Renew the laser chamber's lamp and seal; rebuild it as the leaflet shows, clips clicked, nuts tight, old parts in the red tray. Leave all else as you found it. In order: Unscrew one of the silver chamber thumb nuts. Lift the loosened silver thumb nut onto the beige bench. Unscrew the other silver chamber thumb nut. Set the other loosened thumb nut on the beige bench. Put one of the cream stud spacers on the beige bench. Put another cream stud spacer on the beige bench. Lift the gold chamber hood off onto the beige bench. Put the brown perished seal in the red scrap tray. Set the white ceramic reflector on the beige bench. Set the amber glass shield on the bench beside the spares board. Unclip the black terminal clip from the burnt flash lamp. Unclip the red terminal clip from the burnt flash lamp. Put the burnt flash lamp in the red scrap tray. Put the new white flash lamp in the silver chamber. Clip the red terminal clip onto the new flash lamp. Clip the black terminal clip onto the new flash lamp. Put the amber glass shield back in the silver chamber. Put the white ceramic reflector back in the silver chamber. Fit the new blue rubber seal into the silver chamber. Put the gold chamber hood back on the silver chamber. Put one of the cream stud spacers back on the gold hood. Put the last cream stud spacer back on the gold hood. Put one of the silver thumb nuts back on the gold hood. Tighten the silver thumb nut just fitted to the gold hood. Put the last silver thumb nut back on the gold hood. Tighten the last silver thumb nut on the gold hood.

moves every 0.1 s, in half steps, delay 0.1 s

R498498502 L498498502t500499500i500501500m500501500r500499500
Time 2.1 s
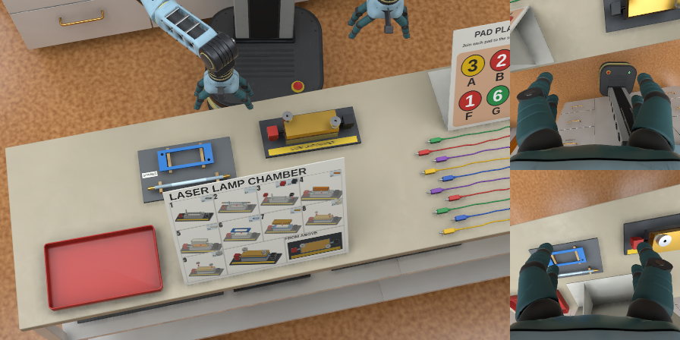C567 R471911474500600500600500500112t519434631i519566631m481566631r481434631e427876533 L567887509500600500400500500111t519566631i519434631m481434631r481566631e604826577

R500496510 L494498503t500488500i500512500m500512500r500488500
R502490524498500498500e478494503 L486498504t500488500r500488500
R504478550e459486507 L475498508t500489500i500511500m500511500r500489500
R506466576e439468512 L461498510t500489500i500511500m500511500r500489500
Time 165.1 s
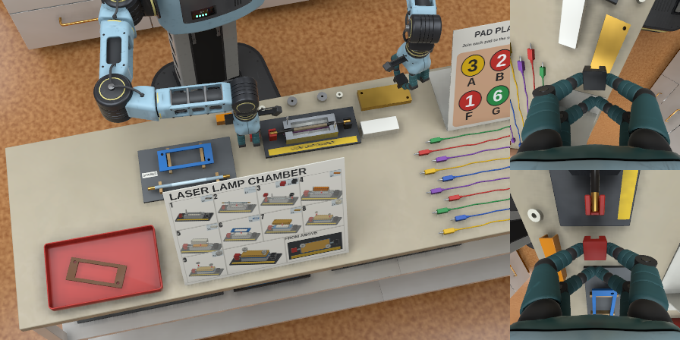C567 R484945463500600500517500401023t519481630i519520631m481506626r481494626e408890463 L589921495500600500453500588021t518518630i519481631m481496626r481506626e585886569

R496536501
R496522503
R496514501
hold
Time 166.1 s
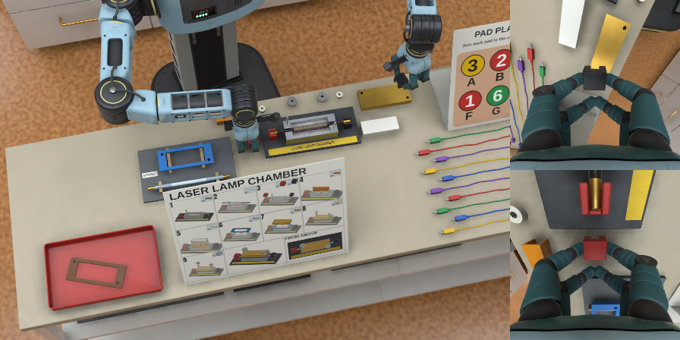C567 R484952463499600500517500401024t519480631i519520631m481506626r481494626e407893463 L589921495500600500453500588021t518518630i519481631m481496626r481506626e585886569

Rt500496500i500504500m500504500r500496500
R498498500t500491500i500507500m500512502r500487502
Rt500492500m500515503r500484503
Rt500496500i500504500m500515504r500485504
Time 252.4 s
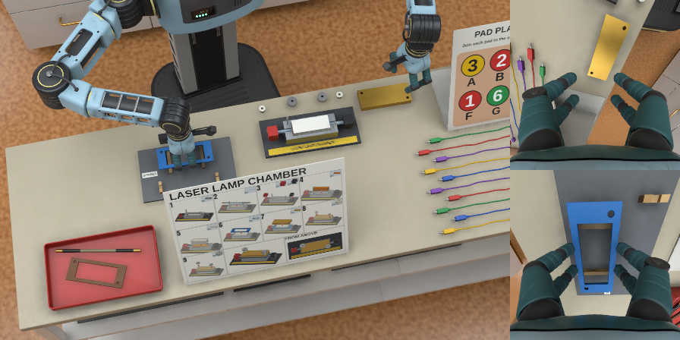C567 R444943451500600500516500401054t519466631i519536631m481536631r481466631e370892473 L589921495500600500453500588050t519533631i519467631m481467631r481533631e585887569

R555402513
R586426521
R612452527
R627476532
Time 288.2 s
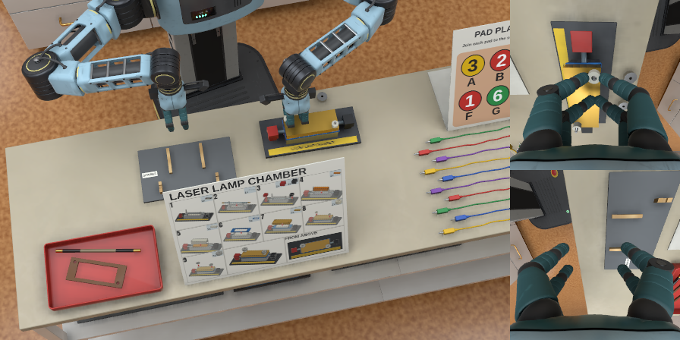C567 R440921470500600500516500401070t519457631i519543631m481543631r481457631e367885477 L516935474500600500483500599011t519512630i519484631m481494628r481506628e568887530

hold
hold
Lt500493498i499514495m500507497r500494497
Lt500498499i500505498m500502499r500498499
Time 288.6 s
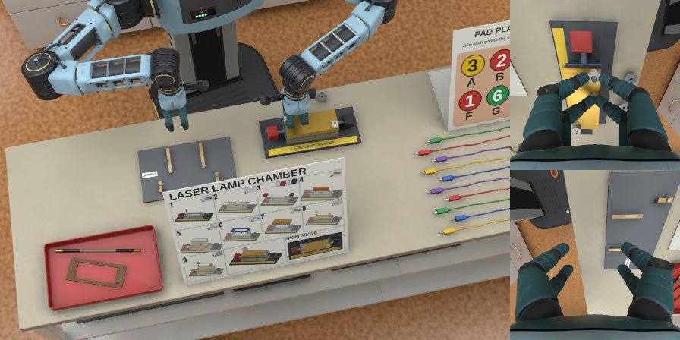C567 R440921470500600500516500401070t519457631i519543631m481543631r481457631e367885477 L516936474500600500483500599012t519512630i519484631m481494628r481506628e568887530

Lt500501500i500499500m500499500r500501500
Lt500503500i500497500m500497500r500503500
Lt500504500i500495500m500495500r500505500
L500498502t500508500i500492500m500489502r500511502
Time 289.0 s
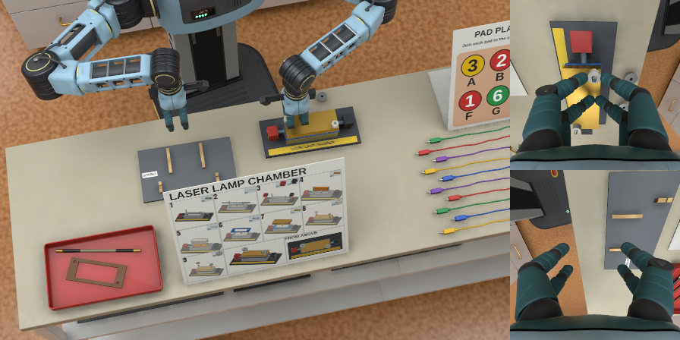C567 R440921470500600500516500401070t519457631i519543631m481543631r481457631e367885477 L516935474500600500483500599017t519515631i519482631m481492629r481508629e568887530

Lt500506500i500496500m500488502r500511502
Lr500509502
Lm500494501r500506501
hold
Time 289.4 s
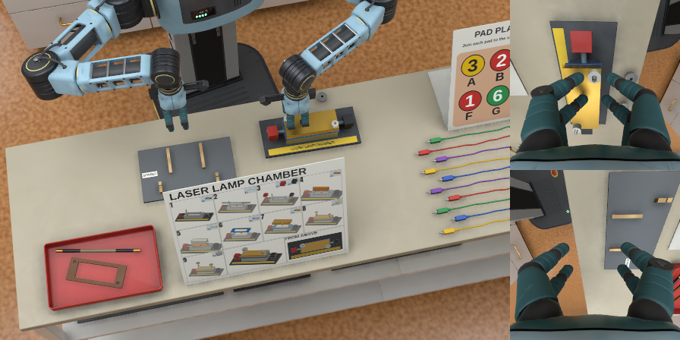C567 R440921470500600500516500401070t519457631i519543631m481543631r481457631e367885477 L516935474500600500483500599028t519522631i519477631m481481631r481519631e568887530

hold
L500496502
L500488502
L500474502
L501460504
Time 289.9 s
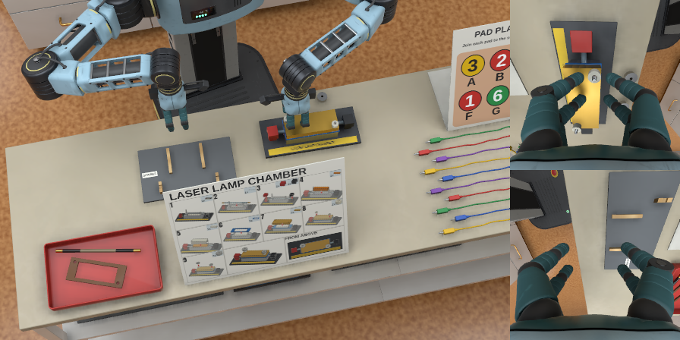C567 R440921470500600500516500401070t519457631i519543631m481543631r481457631e367885477 L516935474500600500483500599028t519522631i519477631m481479631r481521631e568887530

L502446512
L504440524
L510456551
L517484578
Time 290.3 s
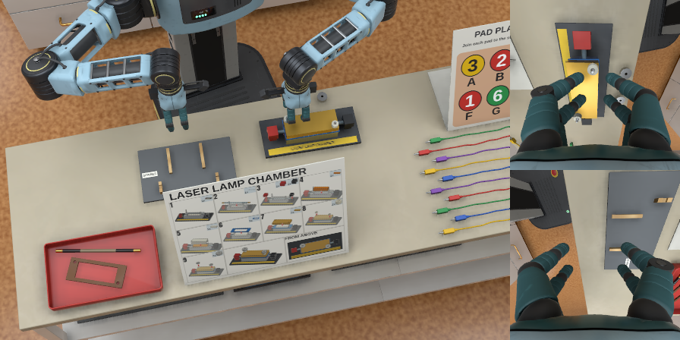C567 R440921470500600500516500401070t519457631i519543631m481543631r481457631e367885477 L516927475500600500483500599028t519522631i519477631m481479631r481521631e568884530

L520522596
L520552596
L516568574
L510568549
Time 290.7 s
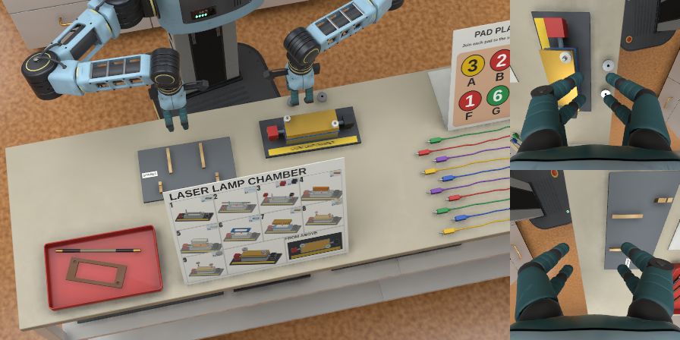C567 R440921470500600500516500401070t519457631i519543631m481543631r481457631e367885477 L519928488500600499483501599028t519522631i519477631m481479631r481521631e575885539

L504554526
L500540512
L499524506
L501514504
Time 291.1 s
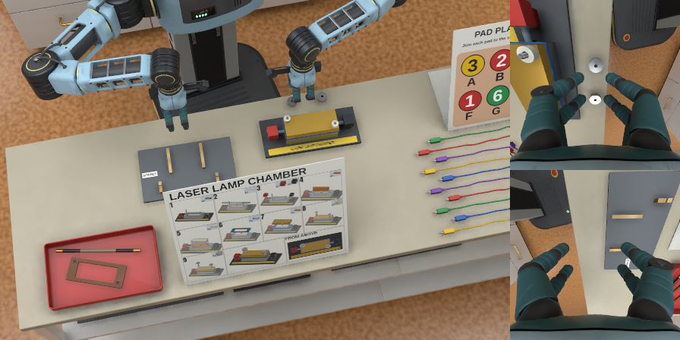C567 R440921470500600500516500401070t519457631i519543631m481543631r481457631e367885477 L520938494500600500483500599028t519522631i519477631m481479631r481521631e578890544

hold
L500502502
hold
hold
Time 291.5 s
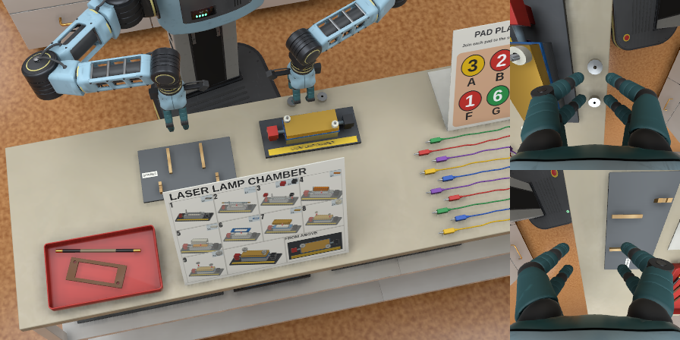C567 R440921470500600500516500401070t519457631i519543631m481543631r481457631e367885477 L520940494500600500483500599028t519522631i519477631m481479631r481521631e578890544

hold
L500516502t500504500i500497499m500495500r500505500
L500532502
L500550502i500497500
L500556502
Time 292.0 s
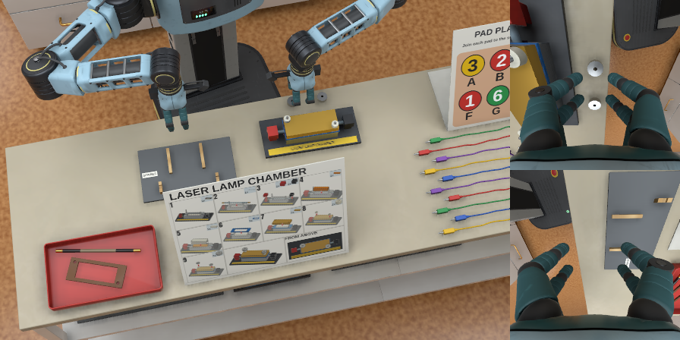C567 R440921470500600500516500401070t519457631i519543631m481543631r481457631e367885477 L520943494500600500483500599034t519525631i519475631m481475631r481525631e578891544

L500548502
L501536504
L498522502
L498514502
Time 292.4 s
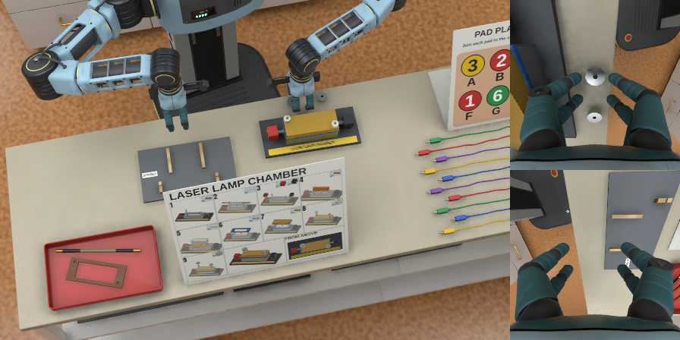C567 R440921470500600500516500401070t519457631i519543631m481543631r481457631e367885477 L520950494500600500483500599036t519526631i519474631m481474631r481526631e578894544

hold
L500502502
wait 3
Lt500494500i500506500m500506500r500494500
Lt500498500i500503500m500502500r500498500
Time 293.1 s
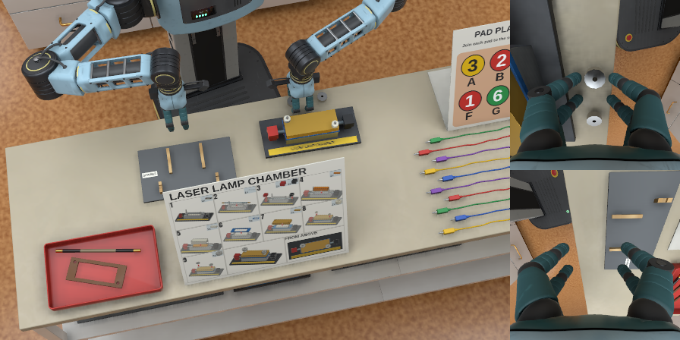C567 R440921470500600500516500401070t519457631i519543631m481543631r481457631e367885477 L520952494500600500483500599035t519526631i519474631m481474631r481526631e578895544

Lt500494498i500511497m500511497r500490497
Lt500488496i500519493m500519494r500481494
Lt500484495i500524491m500524491r500476491
hold
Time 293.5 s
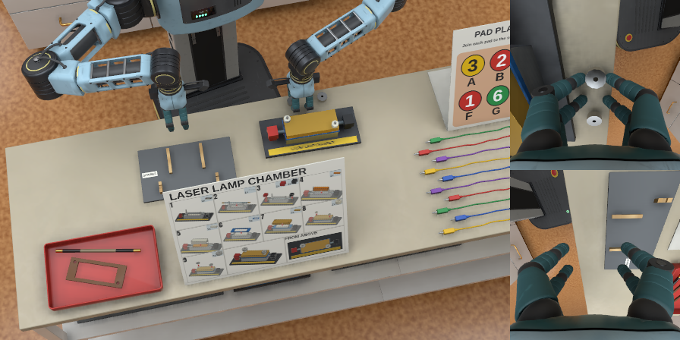C567 R440921470500600500516500401070t519457631i519543631m481543631r481457631e367885477 L520952494500600500483500599023t519520630i519481630m481484629r481516629e578895544

Lt500485495i500523491
Lr500492497
L500494502
L500478502
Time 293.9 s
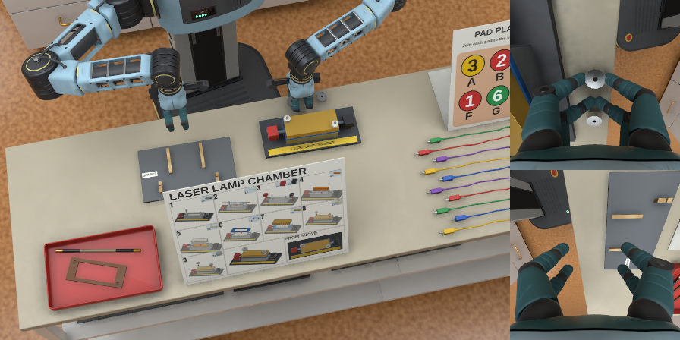C567 R440921470500600500516500401070t519457631i519543631m481543631r481457631e367885477 L520952494500600500483500599021t519519630i519482630m481494626r481506625e578895544

L500460502500494500500e500478498
L498448500500472500500e497474496
L498444498500442500500e500472498
L498444498500406500500e495476493
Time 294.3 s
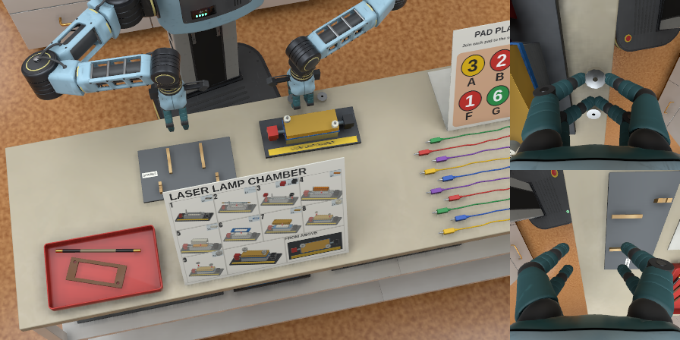C567 R440921470500600500516500401070t519457631i519543631m481543631r481457631e367885477 L520947494500600500479500598021t519519630i519481630m481494626r481506626e578893544

L499446496500380500500e495478493
L499448494500364500500e495476493
L498450488500358500500e492472489
L495454481500356500500
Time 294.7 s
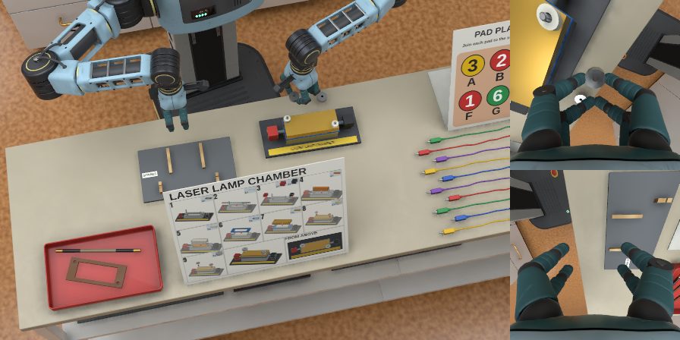C567 R440921470500600500516500401070t519457631i519543631m481543631r481457631e367885477 L520938493500600500427500569021t519519630i519481630m481494626r481506626e577889544

L494456473500354500500
R500500502 L493458469500354500500
L493460467500354500500
L492466461498356500500e477472473
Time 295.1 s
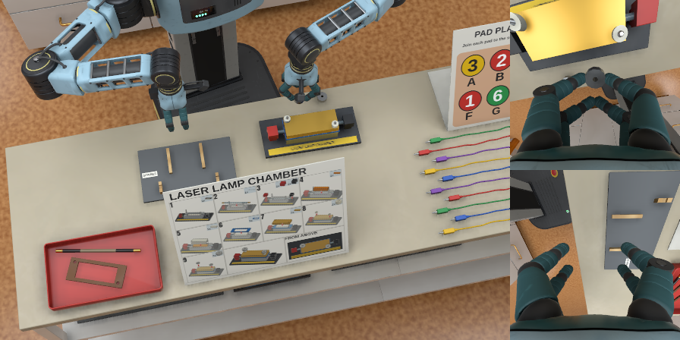C567 R440921470500600500516500401070t519457631i519543631m481543631r481457631e367885477 L519931489500600500400500493021t519519630i519481630m481494626r481506626e575884540

L491474457498356500500e475472472
L490480453498356500500
L490484451500354500500
L490486451500354500500
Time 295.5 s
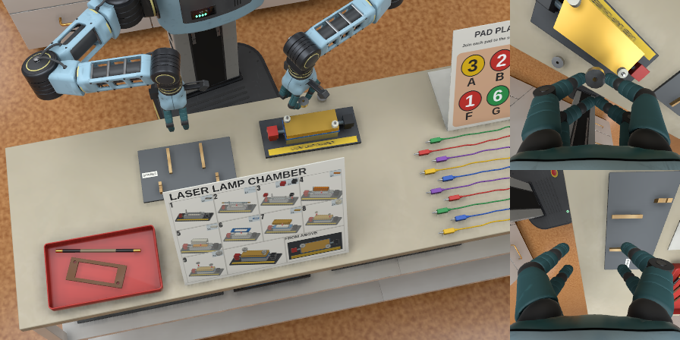C567 R440921470500600500516500401070t519457631i519543631m481543631r481457631e367885477 L518926482500600500437500422021t519519630i519481630m481494626r481506626e572880536

L490490453500354500500
L491494457500356498500
L492498463500356498500e474482478
L493502467500356498500e477484481
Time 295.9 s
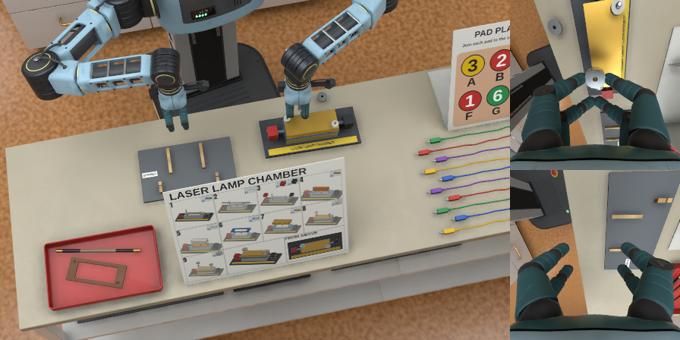C567 R440921470500600500516500401070t519457631i519543631m481543631r481457631e367885477 L516924473500600501525501403021t519519630i519481630m481494626r481506626e566877530

L493504469498354498500e477482483
L494506475498354500500
L497506480498354500500
L498506488498354500500
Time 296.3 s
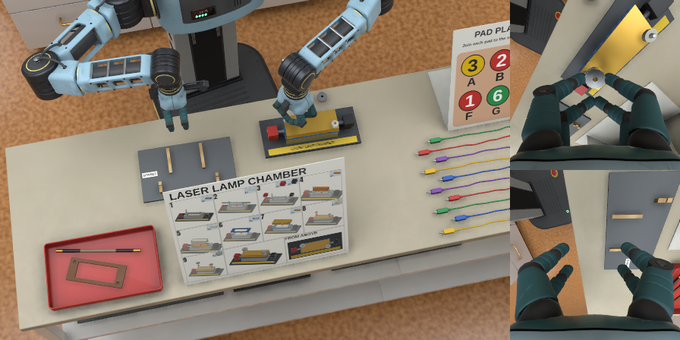C567 R440921470500600500516500401070t519457631i519543631m481543631r481457631e367885477 L515925468500600501583500444021t519519630i519481630m481494626r481506626e563875528

L499508492500358500500
L499508496500378500500
L499508496500406500500
L500508498500442500500
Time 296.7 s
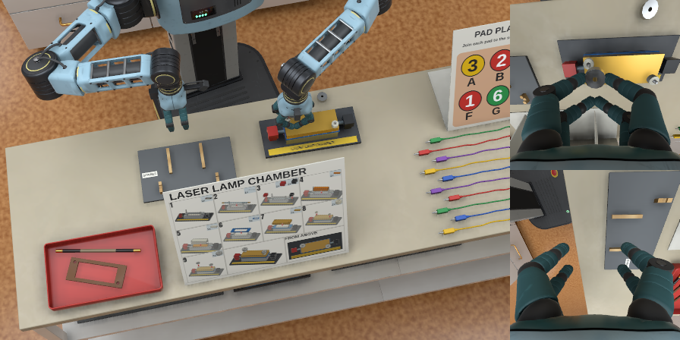C567 R440921470500600500516500401070t519457631i519543631m481543631r481457631e367885477 L515927466500600500598500520021t519519630i519481630m481494626r481506626e561873527

L500508500
L500506502498490500500
hold
hold
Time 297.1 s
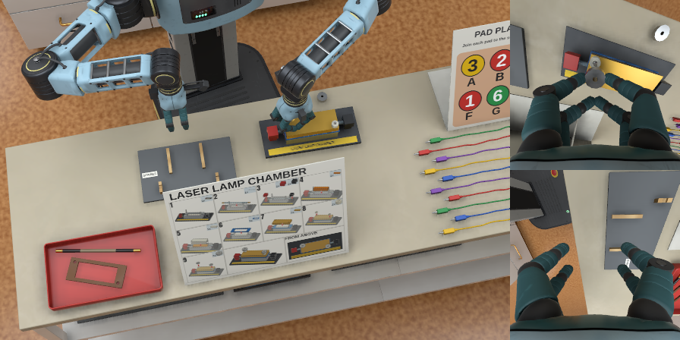C567 R440921470500600500516500401070t519457631i519543631m481543631r481457631e367885477 L515928466500600500590500544021t519519630i519481630m481494626r481506626e561873527

L500498502500500500500
hold
hold
hold
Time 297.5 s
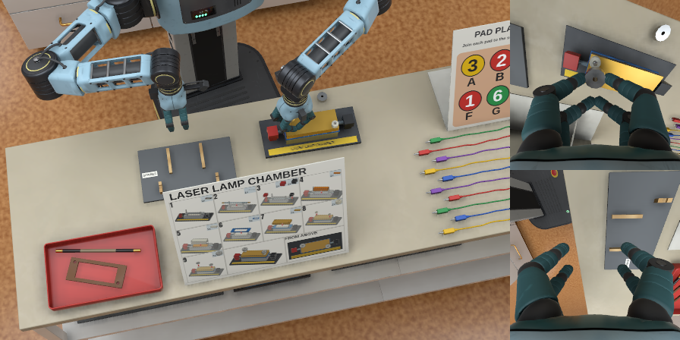C567 R440921470500600500516500401070t519457631i519543631m481543631r481457631e367885477 L515928466500600500590500544021t519519630i519481630m481494626r481506626e561873527

L496500511
L493502519
L493506519
L494508515
L497510509
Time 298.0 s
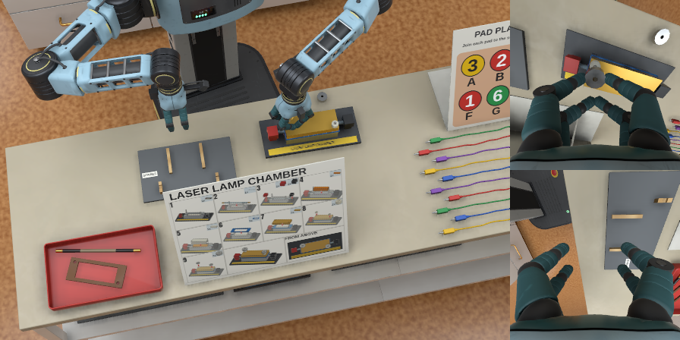C567 R440921470500600500516500401070t519457631i519543631m481543631r481457631e367885477 L514929467500600500590500544021t519519630i519481630m481494626r481506626e562873527

L499512506
L501512504
L501512504
L500510502
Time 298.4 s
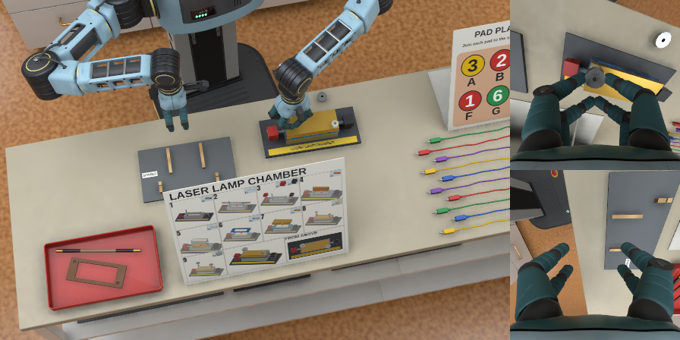C567 R440921470500600500516500401070t519457631i519543631m481543631r481457631e367885477 L513931468500600500590500544021t519519630i519481630m481494626r481506626e562874527

L500508502i500524489
hold
L500502502
hold
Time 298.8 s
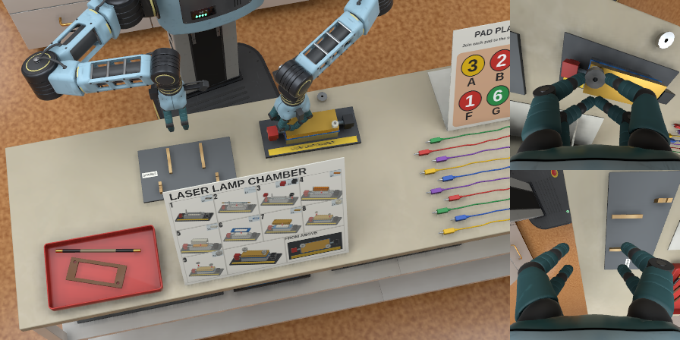C567 R440921470500600500516500401070t519457631i519543631m481543631r481457631e367885477 L514932468500600500590500544021t519519630i519481630m481494626r481506626e562875527

hold
L492500501500548500500
L484500501500598500500
L478500502500638500500
L477500506500650500500
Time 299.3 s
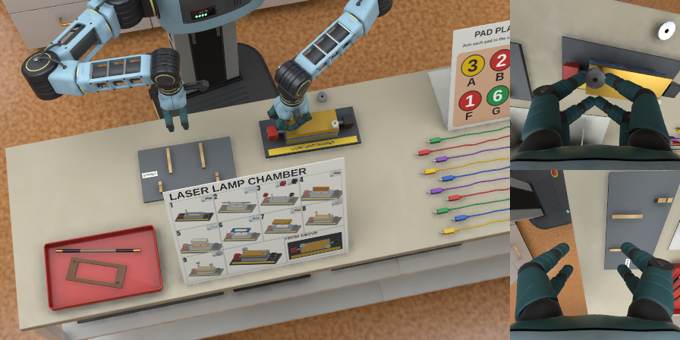C567 R440921470500600500516500401070t519457631i519543631m481543631r481457631e367885477 L512932468500600500599500515021t519519630i519482630m481494626r481506626e562876526

L477500510500654500500e492508491
L480500515500656500500
L483500519500656500500
L487500522500656500500
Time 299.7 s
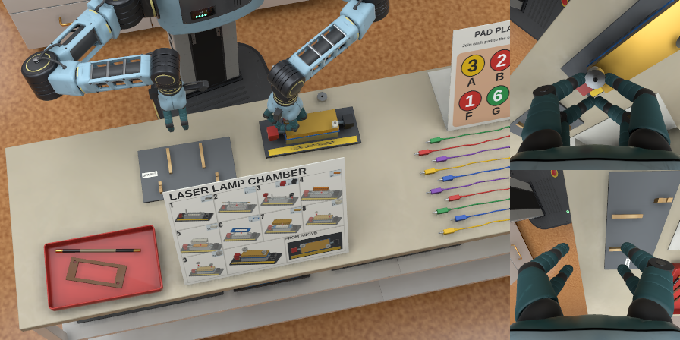C567 R440921470500600500516500401070t519457631i519543631m481543631r481457631e367885477 L509932469500600500582500443021t519519630i519482630m481494626r481506626e561877525

L492500526500656500500
L496500527498656500500
L502500526500654500500
L508500525500654500500
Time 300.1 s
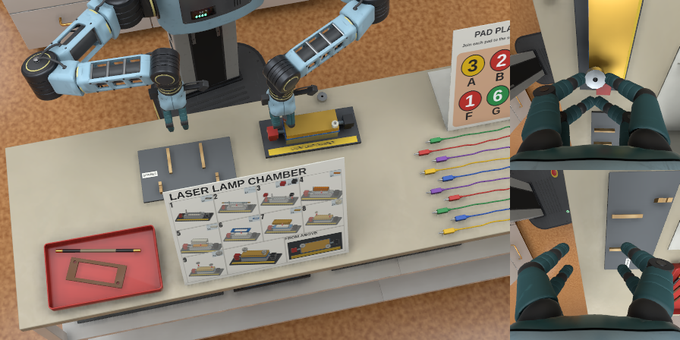C567 R440921470500600500516500401070t519457631i519543631m481543631r481457631e367885477 L507932472500600500508500400021t519519630i519482630m481494626r481506626e562879525

L514500524500654500500e516510514
L517500519500654502500e519512515
L521500517500656502500e519508517
L524500512500656500500
